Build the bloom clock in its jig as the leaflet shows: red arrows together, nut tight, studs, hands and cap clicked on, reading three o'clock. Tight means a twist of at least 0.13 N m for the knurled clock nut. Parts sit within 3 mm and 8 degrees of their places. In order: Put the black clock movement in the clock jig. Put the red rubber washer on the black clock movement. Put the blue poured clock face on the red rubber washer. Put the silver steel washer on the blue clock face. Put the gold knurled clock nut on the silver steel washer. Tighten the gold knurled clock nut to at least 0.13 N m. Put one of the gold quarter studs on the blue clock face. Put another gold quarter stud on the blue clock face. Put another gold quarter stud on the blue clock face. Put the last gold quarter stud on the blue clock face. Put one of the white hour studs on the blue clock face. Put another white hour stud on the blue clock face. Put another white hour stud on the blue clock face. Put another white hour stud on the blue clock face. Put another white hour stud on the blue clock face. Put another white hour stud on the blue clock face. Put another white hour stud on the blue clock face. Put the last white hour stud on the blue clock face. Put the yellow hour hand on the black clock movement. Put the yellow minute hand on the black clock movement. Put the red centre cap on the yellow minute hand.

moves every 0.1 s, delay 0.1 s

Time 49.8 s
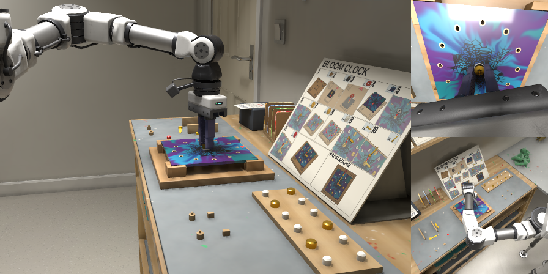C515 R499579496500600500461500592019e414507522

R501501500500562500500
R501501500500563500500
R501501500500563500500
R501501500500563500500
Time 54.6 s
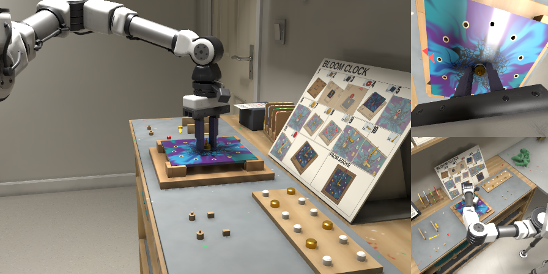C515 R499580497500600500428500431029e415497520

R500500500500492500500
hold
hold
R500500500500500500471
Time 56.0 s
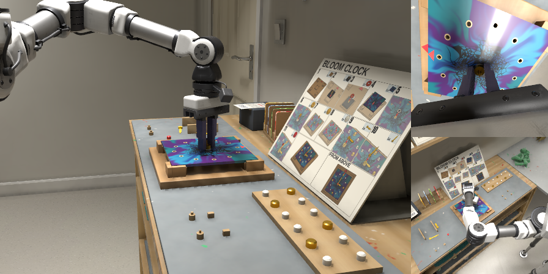C515 R499580496500600500423500436020e416498520

R500500500500561500500
R501500500500562500500
R501500500500561500500
R501500500500561499500
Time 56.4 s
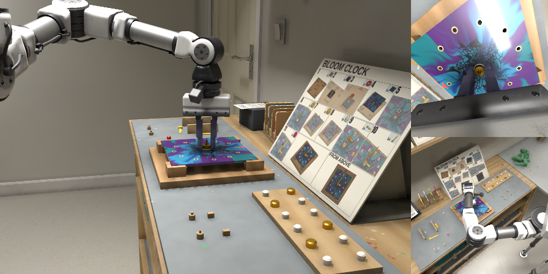C515 R499580496499600500402500518020e415502521

R501500500500562499500
R501500500500562500500
R501500500500562500500
R501500500500562500500
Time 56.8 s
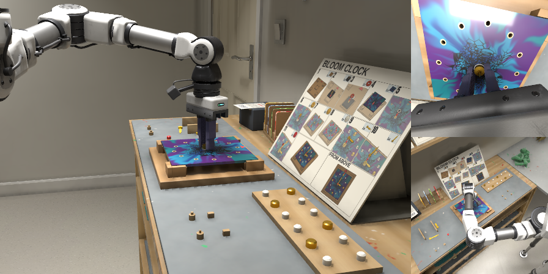C515 R499580496500600500451500587020e414506522

R501500500500562500500
R501500500500561500500
R501500500500561500500
R501500500500562500500
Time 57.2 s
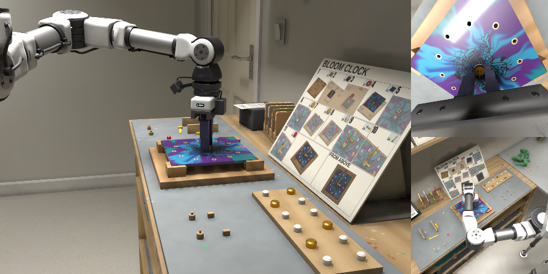C515 R499580496500600500537500593020e414510523

R501500500500562500500
R501501500500562500500e498510502
R501501500500562500500
R501500500500562500500
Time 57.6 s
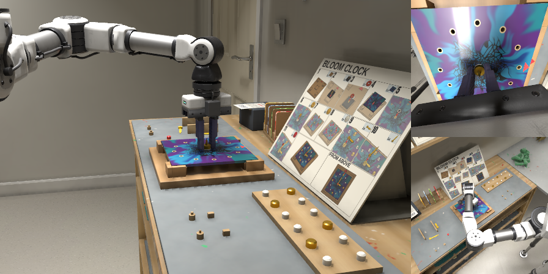C515 R499580496500600500595500530020e414513523

R501500500500561500500
R501500500500561500500
R501500500500562500500
R501500500500562500500
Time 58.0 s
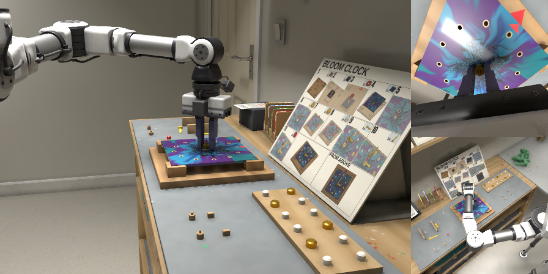C515 R499580496500600500584500445020e414515524

R500500500500562500500
R500500500500560500500
R501500500500551500500
R501500500500538500514
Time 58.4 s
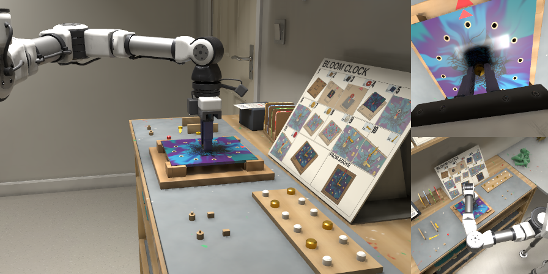C515 R499580496500600500512500401020e414517524

R500500500500521500509
R500500500500508500500
hold
hold
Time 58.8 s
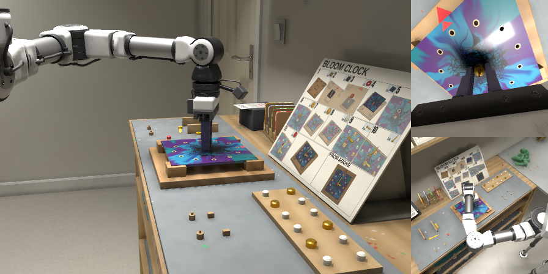C515 R499580496500600500486500401029e414518524

hold
R500500500500497500500
R500500500500486500500
R500500500500472500500
R500500500500457500500e500500500
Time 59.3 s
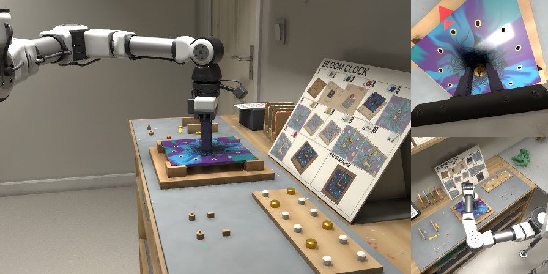C515 R499580496500600500494500400029e414518524

R500500500500445500500
R500500500500439500500
R500500500500438500500
R500500500500438499500
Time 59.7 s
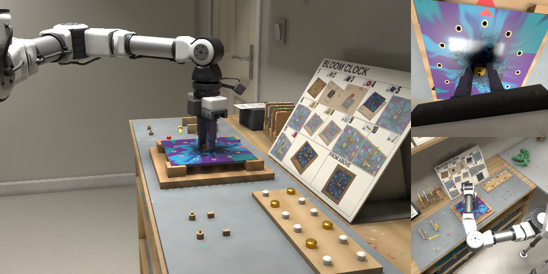C515 R499580496500600500562500421029e414517524

R500500500500438499500
R500500500500438500500
R500500500500438500500e500499500
R500500500500438500500
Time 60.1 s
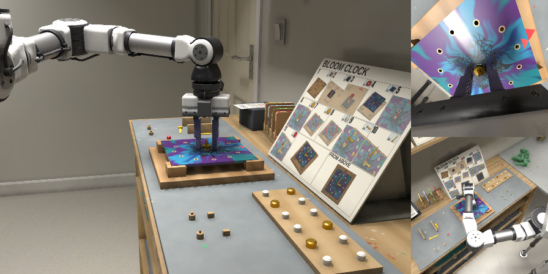C515 R499580496500600500600500498029e414514524

R500500500500438500500
R500500500500439500500
R500500500500439499500
R500500500500438499500
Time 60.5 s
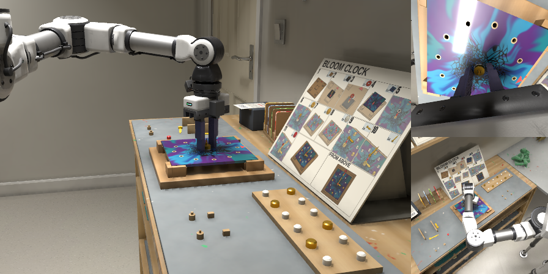C515 R499580496500600500564500577029e414512523

R500500500500438500500
R500500500500438500500
R500500500500438500500
R500500500500438499500
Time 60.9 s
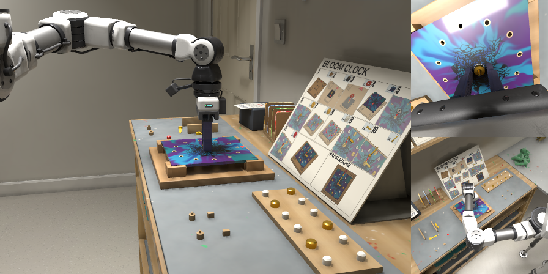C515 R499580496500600500481500598029e414509523

R500500501500438500500
R500500500500438500500
R501500500500438500500
R500500500500439500500
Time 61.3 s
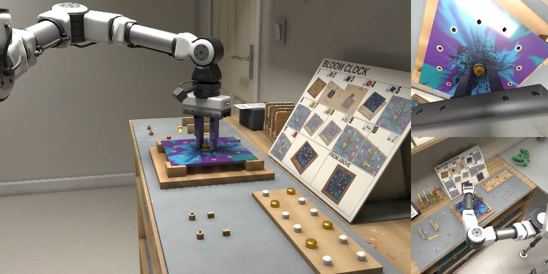C515 R499580497500600500412500547029e415505522

R500500500500438500500e500492498
R500499499500438500500
R500500499500440500500
R500500500500450500500
